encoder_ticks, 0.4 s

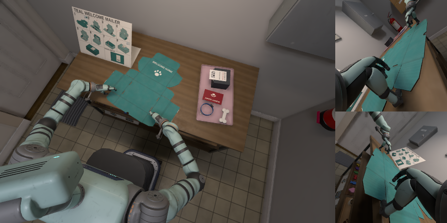R joints 26 37 -43 100 67 -36 -10, 451 -60 816, 20 31 -93, 50 78 37, 38, tips 12 5 96, 13 74 96, 5 36 63. L joints 24 42 -16 71 118 -65 -56, 523 280 816, 20 -31 -93, -49 79 -37, 38, tips 12 -4 96, 12 -74 97, 5 -37 63. Torso joints 281. Base. Camera 201 -231 1797, 31 10 -95, 33 -94 1
2343,2474,1555,3187,2813,1633,1933,38,12,5,96,13,74,96,5,36,63,2325,2526,1871,2861,3390,1314,1410,38,12,-4,96,12,-74,97,5,-37,63,281,0,0,2048

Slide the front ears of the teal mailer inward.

2336,2481,1554,3195,2813,1638,1930,39,13,5,96,13,74,96,5,36,63,2294,2526,1865,2922,3361,1346,1436,40,14,-3,97,12,-74,97,5,-37,63,281,0,0,2048
